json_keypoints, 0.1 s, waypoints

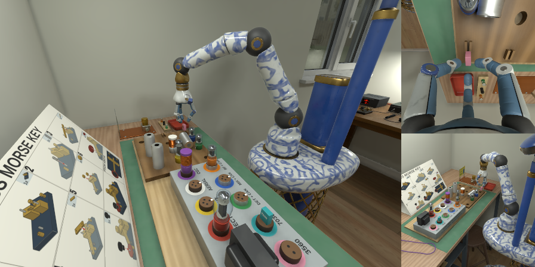R 447 -285 100, -1 0 -100, 89 -45 -1, 31, tips 0 -24 147, 20 11 147, -20 12 147. Base. Camera 704 531 434, -36 -83 -44, -92 39 1
{"arm": {"points": [448.6, -284.4, 220.1, 424.6, -273.4, 100.4, 469.8, -296.3, 99.9], "thumb": [0.0, -23.5, 146.8], "index": [20.1, 11.4, 146.6], "middle": [-20.5, 11.5, 146.9]}, "base": [0.0, 0.0, 0.000]}

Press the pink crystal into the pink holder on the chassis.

{"arm": {"points": [449.0, -289.3, 214.8, 424.5, -278.2, 95.1, 470.3, -301.3, 94.6], "thumb": [0.0, -22.5, 146.6], "index": [20.3, 12.2, 146.8], "middle": [-20.6, 12.2, 147.0]}, "base": [-0.1, -0.2, -0.001]}
